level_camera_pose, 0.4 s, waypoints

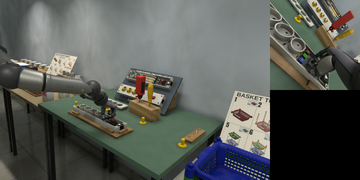R -108 391 889, 2 100 1, 68 -2 73, 18, tips 13 19 104, 13 62 106, 6 37 54, -8 35 49. Base. Camera 433, 1 26 97, 100 -5 0
R473598472502600501568498573018t500500500i500500500m500500500r500500500 B500500500

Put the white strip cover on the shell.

R472590477502600501568498573027t500490500i500508500m500500503r500499503
